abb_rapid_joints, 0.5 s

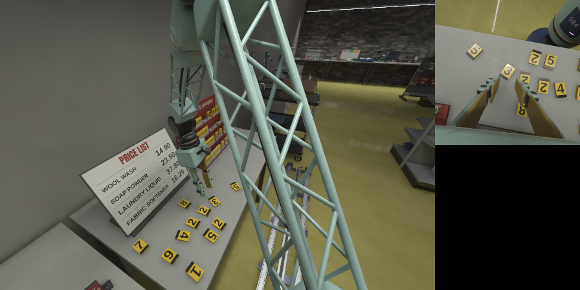R joints -6 31 119 -15 42 155, 617 0 86, -18 -19 -97, -67 74 -2, 48. Torso joints 38. Base. Head -23 32. Camera 62 175 689, 78 -33 -53, -39 -92 0
MoveAbsJ [-5.7,31.3,118.7,-14.7,42.5,155.5], vmax, fine, tool0;
g_MoveTo 48.0;
Set_torso [37.8];
Set_base [0.0,0.0,0.0];
Set_head [-23.1,31.9];

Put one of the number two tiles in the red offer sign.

MoveAbsJ [-12.4,35.1,118.0,-16.4,51.1,162.7], vmax, fine, tool0;
